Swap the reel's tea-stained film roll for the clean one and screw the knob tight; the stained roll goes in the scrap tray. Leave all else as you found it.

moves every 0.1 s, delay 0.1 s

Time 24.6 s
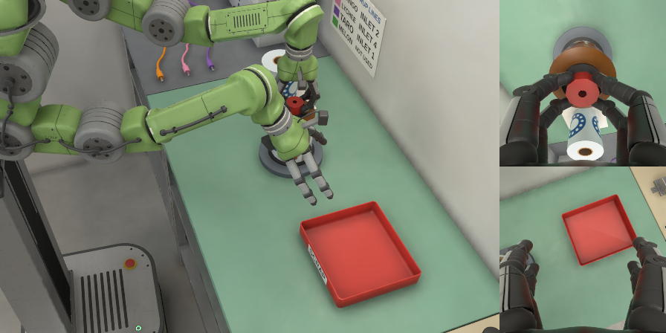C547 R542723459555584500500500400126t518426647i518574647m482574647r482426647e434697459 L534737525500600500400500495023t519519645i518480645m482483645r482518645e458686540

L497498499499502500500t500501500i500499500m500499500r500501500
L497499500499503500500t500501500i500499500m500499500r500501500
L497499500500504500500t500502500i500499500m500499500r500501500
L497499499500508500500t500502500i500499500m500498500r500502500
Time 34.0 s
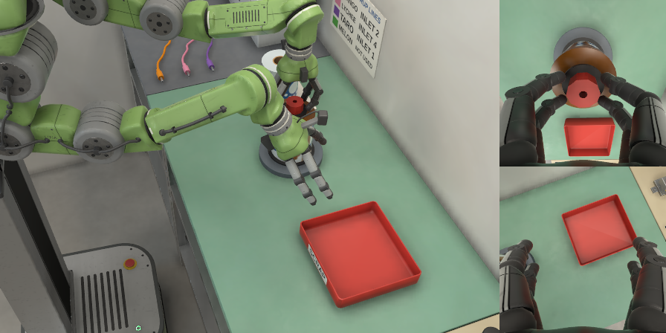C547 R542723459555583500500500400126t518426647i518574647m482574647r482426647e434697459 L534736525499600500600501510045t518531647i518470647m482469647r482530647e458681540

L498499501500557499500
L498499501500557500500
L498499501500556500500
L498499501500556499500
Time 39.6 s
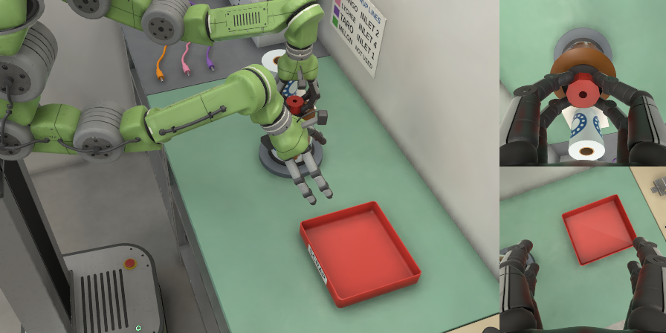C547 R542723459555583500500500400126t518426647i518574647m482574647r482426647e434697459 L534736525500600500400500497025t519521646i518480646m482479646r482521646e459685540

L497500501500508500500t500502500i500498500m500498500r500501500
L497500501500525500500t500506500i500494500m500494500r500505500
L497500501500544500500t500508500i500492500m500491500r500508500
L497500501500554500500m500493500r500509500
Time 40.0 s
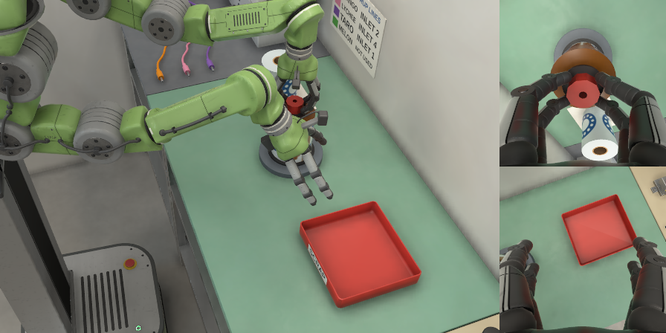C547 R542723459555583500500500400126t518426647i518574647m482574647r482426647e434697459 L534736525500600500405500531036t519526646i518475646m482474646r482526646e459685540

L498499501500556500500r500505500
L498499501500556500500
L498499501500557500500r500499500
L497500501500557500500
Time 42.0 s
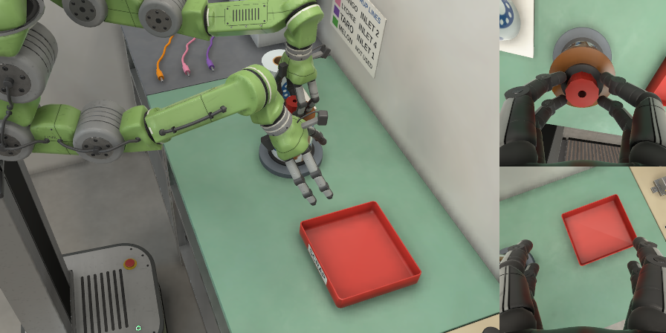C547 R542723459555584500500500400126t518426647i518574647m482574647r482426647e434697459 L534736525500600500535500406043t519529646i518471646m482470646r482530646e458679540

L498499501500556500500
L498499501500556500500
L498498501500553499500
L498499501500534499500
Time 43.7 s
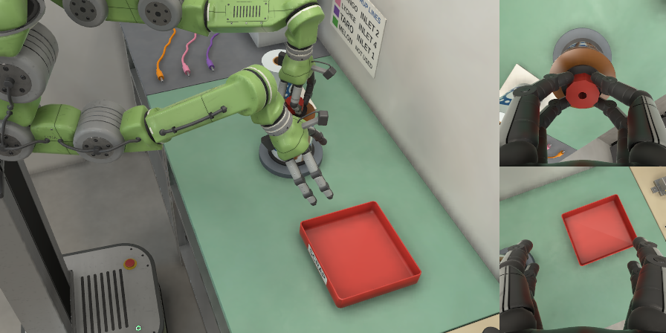C547 R542723459555584500500500400126t518426647i518574647m482574647r482426647e434697459 L534736525499600500462500407020t519517645i518481645m482481645r482520645e458676540

L497497500500446499500t500487495i500522491m500523490r500476490
L497497500500443499500t500485493i500526488m500527487r500472487
L497497500500443500500t500483492i500529486m500530485r500469485
L497497500500443500500t499482491i500531484m500531484r500468483
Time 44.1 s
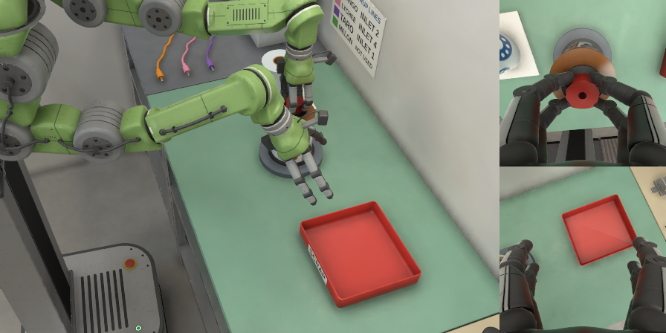C547 R542723459555584500500500400126t518426647i518574647m482574647r482426647e434697459 L534736525500600500539500408020t519517644i518481645m482481645r482520645e458680540

L497497500500443500500
L497496500500443500500t499482492
L497496500500444500500i500530485
L498496500500444500500
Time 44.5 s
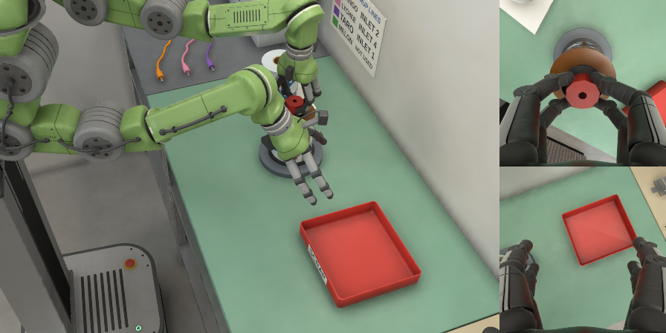C547 R542723459555584500500500400126t518426647i518574647m482574647r482426647e434697459 L534736525500600500594500465019t519517644i518481645m482481645r482520645e458682540

L498496500500444500500
L498496500500443499500
L498496500500443499500
L498496499500444500500
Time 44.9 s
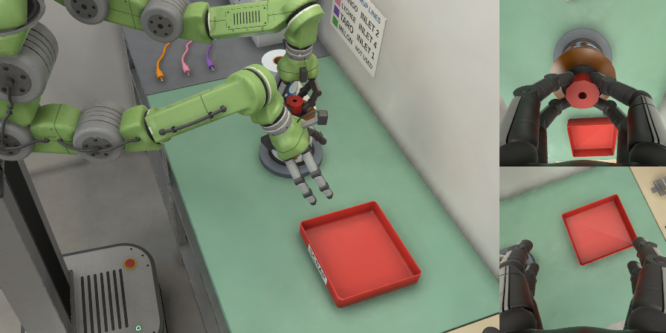C547 R542723459555583500500500400126t518426647i518574647m482574647r482426647e434697459 L534736525500600500590500544019t519516644i518481645m482481645r482520645e458684540

L498496500500443500500
L498495500500443500500
L498495500500443500500
L498495500500443499500
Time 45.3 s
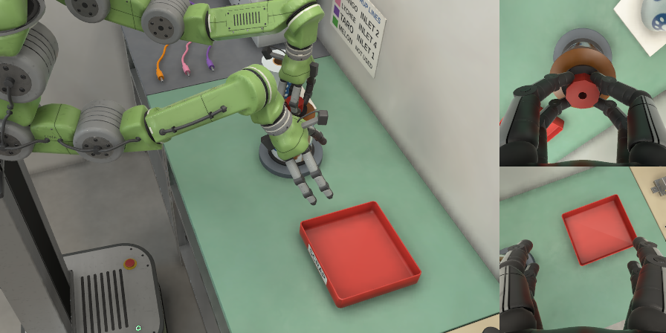C547 R542723459555584500500500400126t518426647i518574647m482574647r482426647e434697459 L534736525499600500530500595019t519517644i518481645m482481645r482520645e459685540

L498495500500444499500
L498495500499444500500
L499495500499444500500
L498495500500443500500
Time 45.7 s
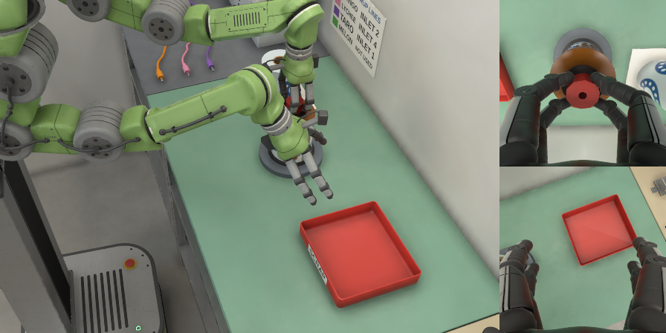C547 R542723459555583500500500400126t518426647i518574647m482574647r482426647e434697459 L534736525499600500452500588019t519517644i518482645m482481645r482520645e459685540

L498495500500443499500
L497499501500443500500
L498500501500443500500
L499499501500447500500
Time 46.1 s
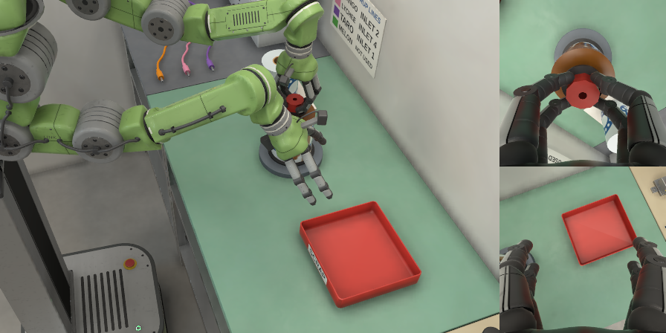C547 R542723459555583500500500400126t518426647i518574647m482574647r482426647e434697459 L534735525500600500403500526019t519517644i518482645m482482645r482520645e459685539

L498499501500466500500
L497499501499487500500
Lt499485493i500527487m500527488r500471486
L498499501500500500500t499490496i500520492m500520492r500477491
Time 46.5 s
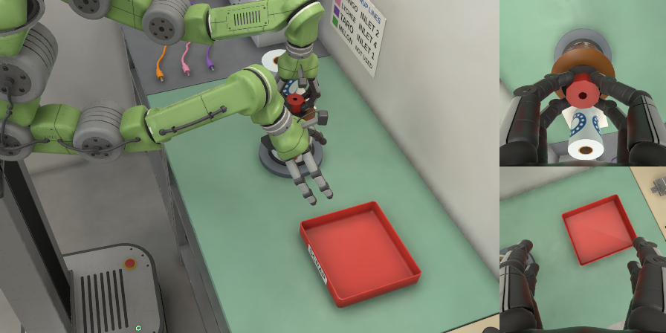C547 R542723459555583500500500400126t518426647i518574647m482574647r482426647e434697459 L534735525500600499400500496019t519517644i518482645m482481645r482520645e459685540

L498499501
hold
Rt500502500i500498500m500498500r500502500 L497498501r500476490
Rt500505501i500493502m500493502r500507502 L498493501
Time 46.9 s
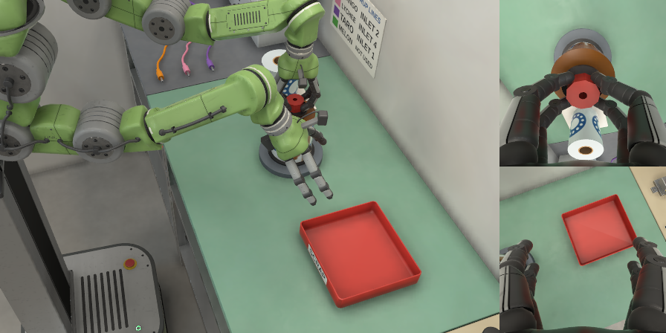C547 R542723459555583500500500400126t518426647i518573647m482573647r482427647e434697459 L534735525500600500400500496020t519517645i518481645m482481645r482520646e459685540

Rt500502500i500498500m500498500r500502500 L498488501
Rt500505501i500492502m500492502r500508502 L498484501
Rt500499499i500502499m500502499r500498499 L497481501t499486494i500524489m501523489r500473487
L497477502t499489496i501520492m501520492r501476490
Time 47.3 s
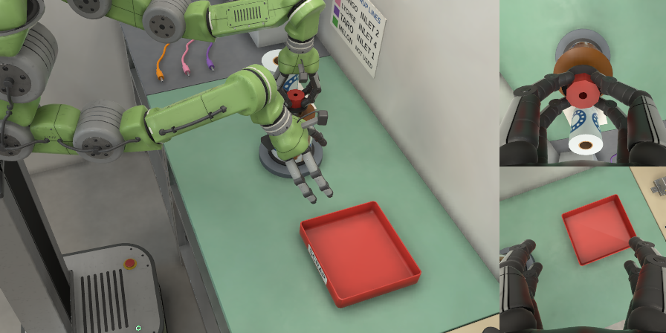C547 R542723459555583500500500400120t518431647i518567648m482567648r482433648e434697459 L534729525500600500400500496020t519517645i518482645m482481645r482520646e460683539

Rt500497499 L494474506500500499500t499488495i501522491m501522491r501474489
L486479519501498497500t499485493i501525488m501525488r501471486
L477487531502497494500t499483492i501529486m501528486r501468484
L473494536502496494500t499482491i501530484m501530485r501467482
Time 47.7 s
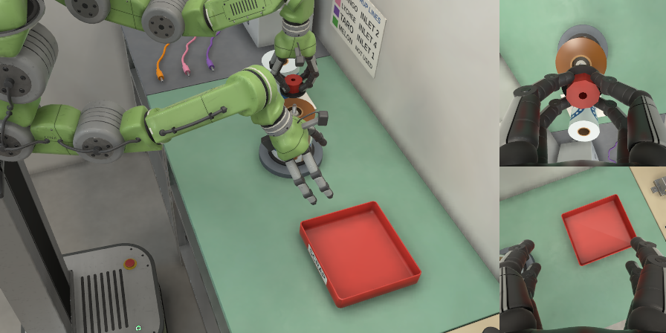C547 R542723459555584500500500400126t518428646i518571647m482571647r482429647e434697459 L530721531505600501400505494019t519517644i518482645m482481645r482520645e456688542

L473498536502496494500
L473501536503497495500r501467483
L470502540504496494500
R498499503e502505501 L468502544504496493500e462516519
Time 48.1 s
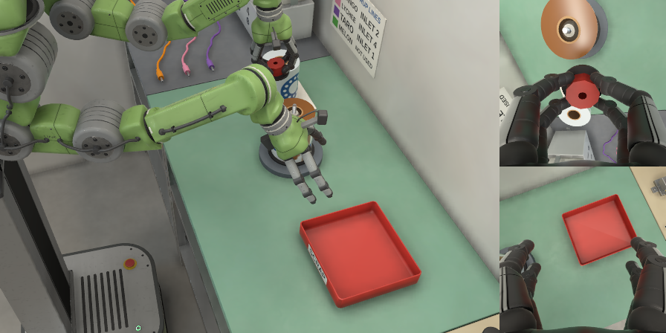C547 R542723459555584500500500400126t518428646i518571647m482571647r482429647e434697459 L520721546515599505402515489019t519516644i518481645m482481645r482520645e443697549

R495499515500497499500e501511503 L466502547503495492500e458515519
R492499529500495499500e499514506 L466502548503495492500e458514518
R488500541500493499500 L466503549504495492500e460516516
R487499548500492499500 L466502549504495492500
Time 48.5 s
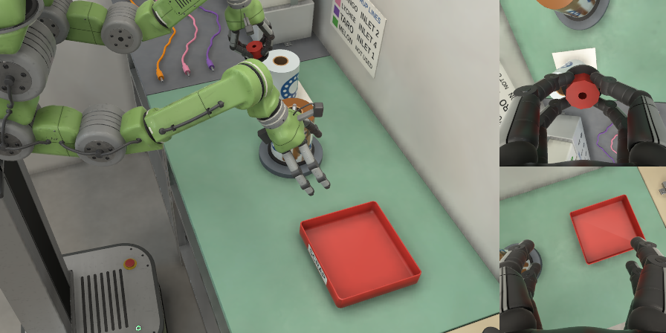C547 R539723469556583504506500400126t518428646i518571647m482571647r482429647e433701461 L506722565527596510405528484019t519516644i518481645m482481645r482520645e425704556

R486499552500491499500 L466502548504495492500
R487499552501490499500 L466503547503495492500
R487500551501490499500 L467503547503495492500
R487501551501491499500 L467503547504495492500
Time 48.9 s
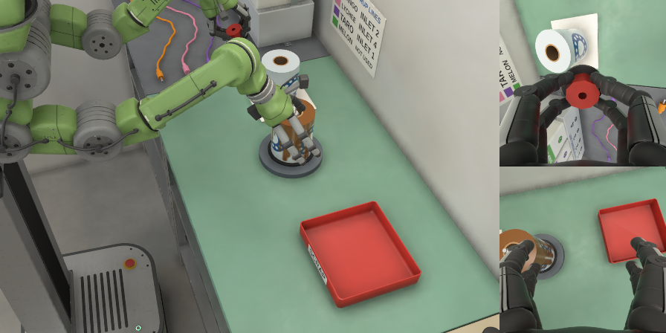C547 R534723491556582511519500402126t518428646i518571647m482571647r482429647e430702466 L493723585537591516411540479019t519516644i518481645m482481645r482520645e411713561

R487505551500492499500 L467503546504495492500
R487508550500493499500 L469502543503495493500
R488512547501495500500 L475501534503496494500
R489515543501497500500 L482501524503497496500
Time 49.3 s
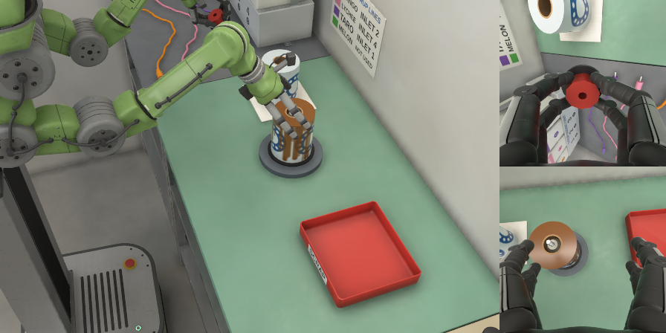C547 R529726512556582516528500404126t518428646i518571647m482571647r482429647e430704470 L481723602546586522417551475019t519516644i518481645m482481645r482520645e400720563

R491515533e503514511 L491501512e494503500
R493512522 L497500504e496498500
R496506511 L499499499500500500500e498498500
L499498498
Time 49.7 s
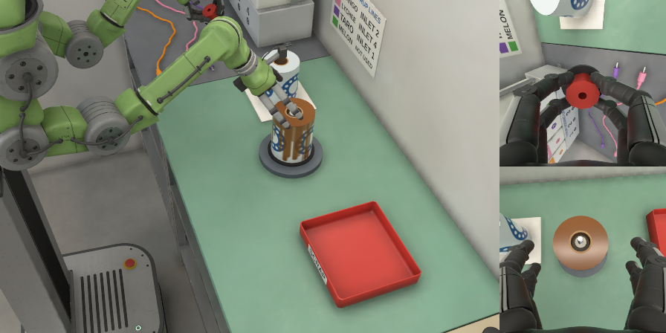C547 R526731523555582517529500404126t518428646i518571647m482571647r482429647e430707474 L479724606547585524418552475019t519516644i518481645m482481645r482520645e398721563

hold
hold
hold
hold
L500500499
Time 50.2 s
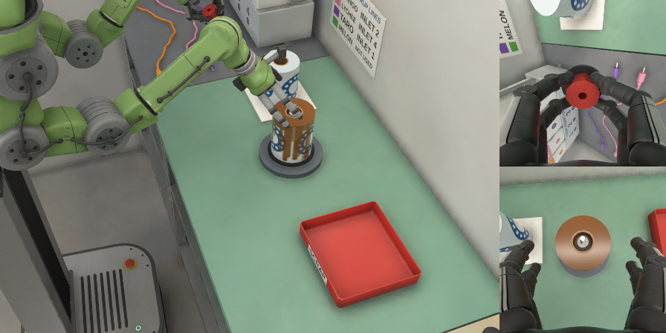C547 R526731523555581517529500404126t518428646i518571647m482571647r482429647e430707474 L479724606547585524418552475019t519516644i518481645m482481645r482520645e398721563

R499499498 L501500498
L500499498
hold
hold
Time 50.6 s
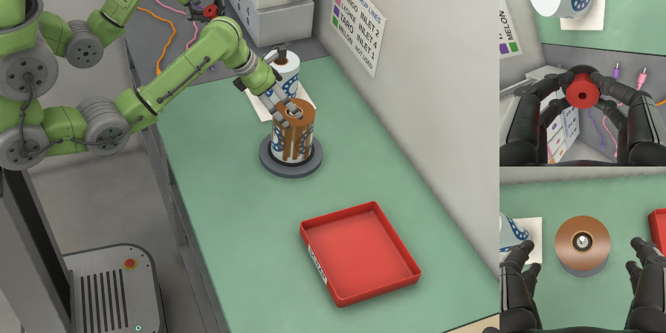C547 R526731522555581517529500404126t518428646i518571647m482571647r482429647e430707474 L480724606547585524418552475019t519516644i518481645m482481645r482520645e398721563

hold
R503508501
R507517502 Lt499483493i501531484m501530485r501467483
R511525503
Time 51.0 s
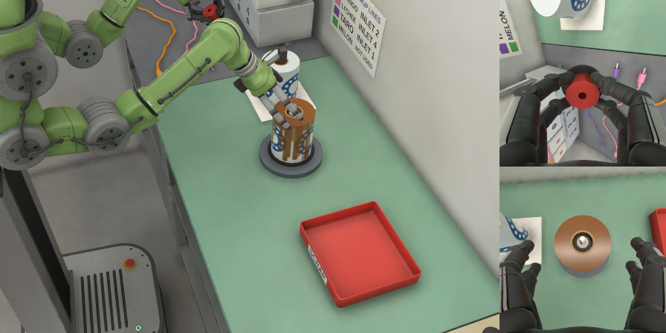C547 R527734523555582517529500404126t518428646i518571647m482571647r482429647e431708474 L480724605547585524418552475019t519516644i518481645m482481645r482520645e398721563

R513530503
R512531503
R509528502
R505522501
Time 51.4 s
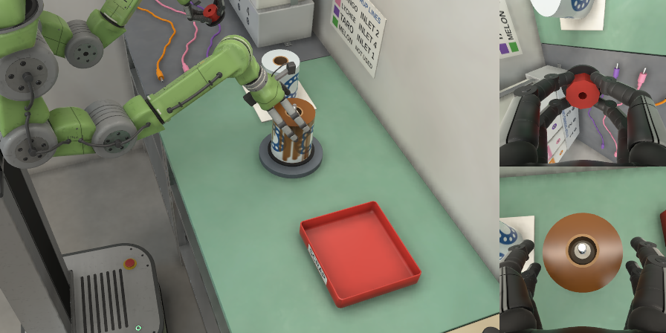C547 R533747525555582517529500404126t518428646i518571647m482571647r482429647e433711475 L480724606547585524418552475019t519516644i518482645m482481645r482520645e398721563

R503517500
R501509500
hold
hold
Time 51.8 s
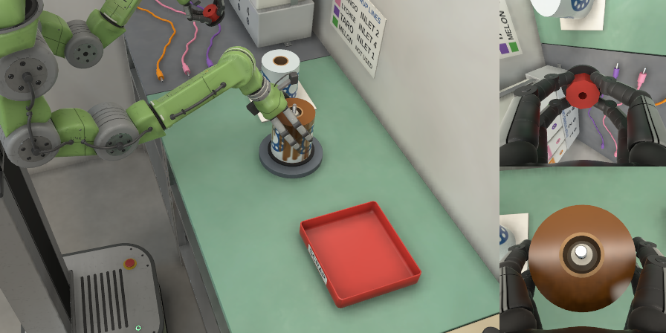C547 R534752525555582517529500404126t518428646i518571647m482571647r482429647e433713475 L480724605547585524418552475019t519516644i518482645m482481645r482520645e398721563

R499499499
Rt500504500i500498500m500498500r500502500
Rt500510500i500492500m500492500r500508500
Rt500513500i500489500m500489500r500511500
Rt500510500i500489500m500489500r500511500 Li501531484m501530485r501467483
Rt500507500i500489499m500489499r500511499 Li501531484m501530485r501467483
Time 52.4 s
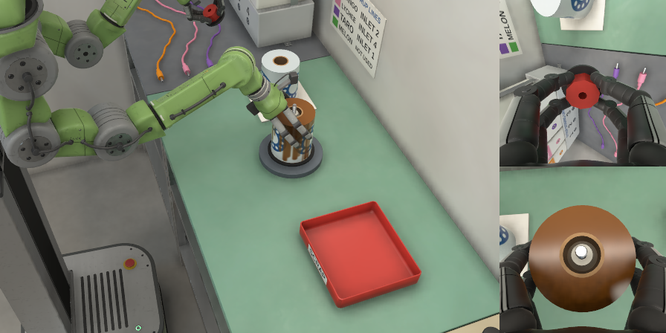C547 R534752525555581517529500404103t518441647i518561647m482560647r482440647e433713475 L480724605547585524418552475019t519516644i518482645m482481645r482520645e398721563

Rt500504500i500491500m500491500r500509500 Li501531484m501530485r501467483
Rt500497501i500496500m500501500r500499500 Li501531484m501530485r501467483
Rt500499501i500492501m500491501r500508501 Li501531484m501530485r501467483
Rt500512502i500476500m500474500r500526500 Li501531484m501530485r501467483
Rt500526501i500461497m500459497r500541497 Li501531484m501530485r501467483
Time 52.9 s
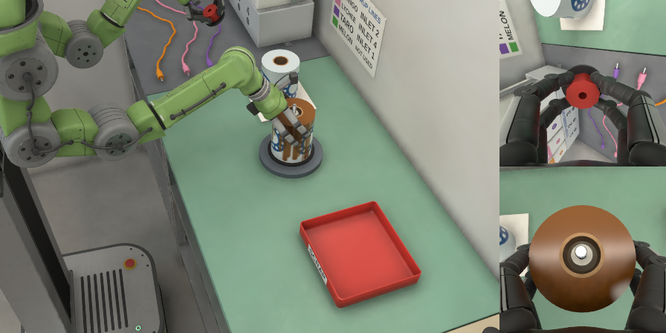C547 R534752525555581517529500404099t518440647i518555647m482556647r482443647e433713475 L480724605547585524418552475019t519516644i518482645m482481645r482520645e398721563

R499497500t500528500i500458495m500457495r500544495 Li501531484m501530485r501467483
R499488499m500457495 Li501531484m501530485r501467483
R499476499t500524500i500458495m500456495 Li501531484m501530485r501467483
R500459499 Li501531484m501530485r501467483
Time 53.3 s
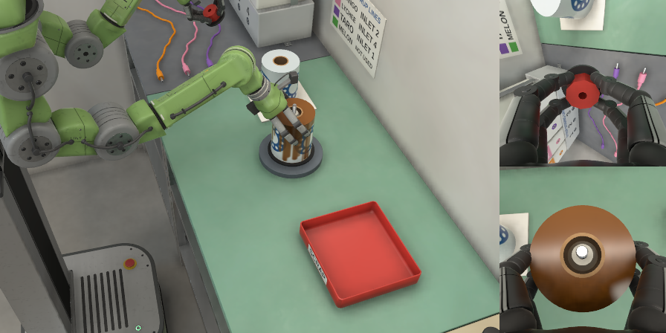C547 R534750525555582517529500404094t519444647i518555647m482556647r482445647e434712475 L480724606547585524418552475019t519516644i518482645m482481645r482520645e398721563

R498447499 Li501531484m501530485r501467483
R497443499 Li501531484m501530485r501467483
R498444500 Li501531484m501530485r501467483
R499446500 Li501531484m501530485r501467483
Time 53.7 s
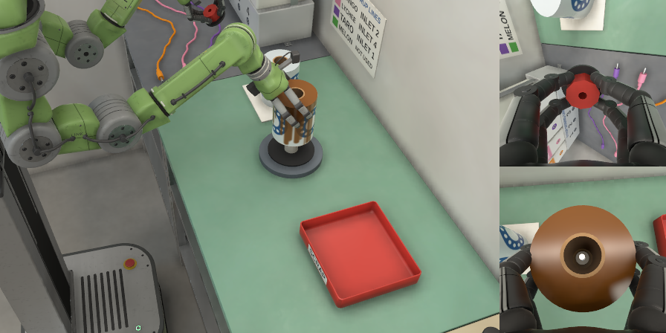C547 R533731525555582517529500404094t519444647i518555647m482556647r482445647e436705477 L480724605547585524418552475019t519516644i518482645m482481645r482520645e398721563

R500446498 Li501531483m502530485r501467483
R502447492500501500500 Li501531483m502530485r501467483
R505452484500503500500 Li501531483m502530485r501467483
R510468469500507500500 Li502531483m502530485r502467483
